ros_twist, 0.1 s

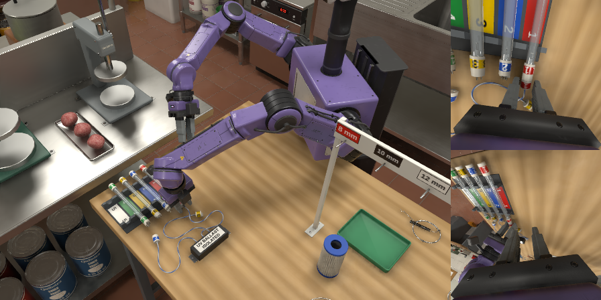R 540 57 137, 6 57 -82, -77 -50 -40, 27. L 581 237 25, -12 -15 -98, -83 -53 18, 28. Base. Camera 569 993 1015, -12 -69 -71, -98 18 -2

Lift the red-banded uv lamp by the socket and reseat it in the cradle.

right_twist: {linear: {x: 0.000, y: 0.000, z: 0.000}, angular: {x: 0.00, y: 0.00, z: 0.00}}
right_gripper: {position: 0.027}
left_twist: {linear: {x: -0.004, y: 0.001, z: 0.000}, angular: {x: 0.36, y: -0.56, z: 0.00}}
left_gripper: {position: 0.028}
cmd_vel: {linear: {x: 0.000, y: 0.000}, angular: {z: 0.00}}
